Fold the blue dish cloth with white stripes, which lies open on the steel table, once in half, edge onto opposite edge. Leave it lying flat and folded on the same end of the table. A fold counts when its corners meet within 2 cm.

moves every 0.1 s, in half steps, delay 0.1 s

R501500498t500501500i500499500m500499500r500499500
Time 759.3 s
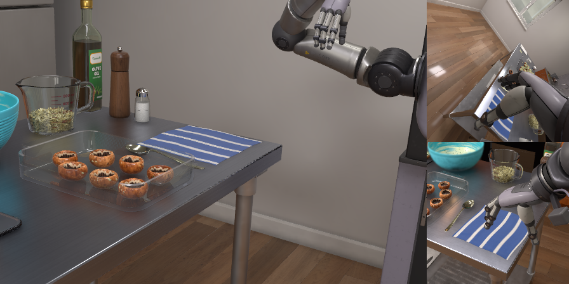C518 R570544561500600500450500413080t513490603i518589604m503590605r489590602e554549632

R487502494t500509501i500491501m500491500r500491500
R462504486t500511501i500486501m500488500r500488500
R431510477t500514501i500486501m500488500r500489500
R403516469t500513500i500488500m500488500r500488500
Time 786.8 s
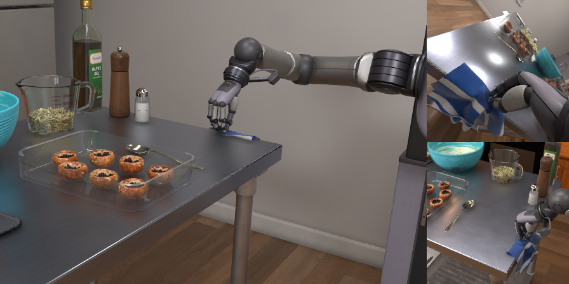C518 R513601580500600500436500423000t513532604i518544605m503542605r489538602e569576656

R489502491500544500500
R489502491500544500500
R491502492500544500500
R491502492500542500500
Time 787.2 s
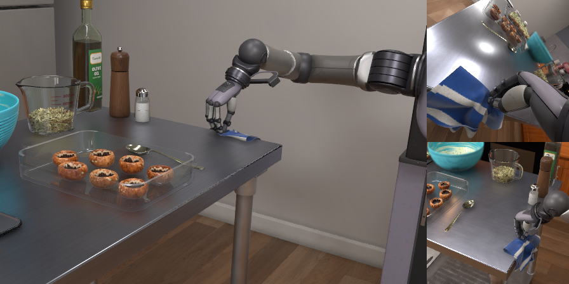C518 R511601579500600500420500440000t513531604i518544605m503542605r489538602e568575655

R492502494502536501500
R494502492502530501500
R495502493500522500500
R498502496500516500500
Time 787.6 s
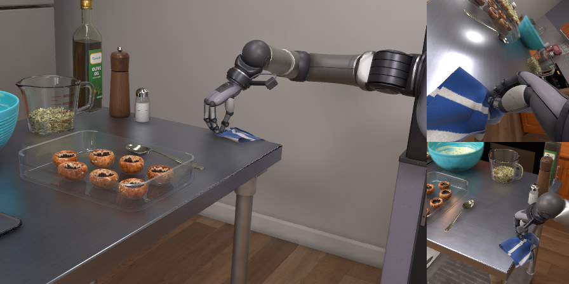C518 R509601578500600500409500458000t513531604i518544605m503542605r489538602e565573653

hold
R500502497
hold
hold
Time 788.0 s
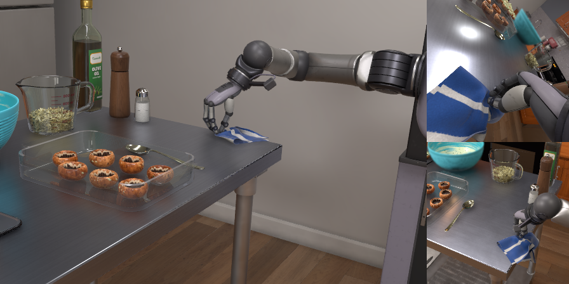C518 R509601578500600500406500465000t513531604i518544605m503542605r489538602e565573652

hold
hold
hold
hold
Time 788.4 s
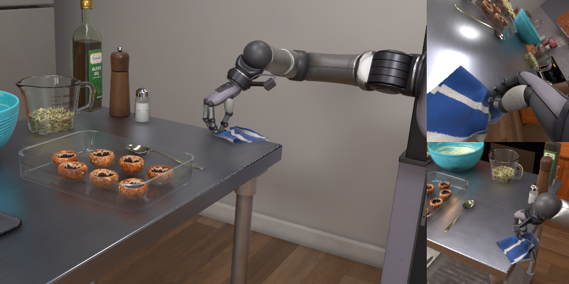C518 R509601578500600500406500465000t513531604i518544605m503542605r489538602e564573652

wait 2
R498502496500502500500
R498502493
R496502486500506500500
R491502480500508500500
R487502471500510500500
R484502466500512500500
